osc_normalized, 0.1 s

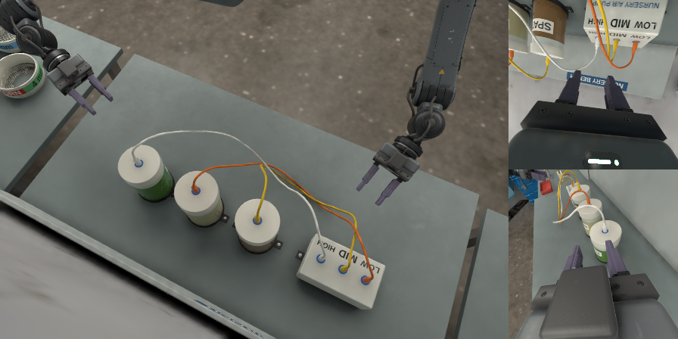R 402 -154 275, 38 83 -41, 91 -41 0, 45. L 422 567 218, 84 -38 -40, 41 91 0, 45. Base. Camera 757 380 998, -37 -12 -92, -29 96 -1

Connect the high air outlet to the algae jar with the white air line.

done
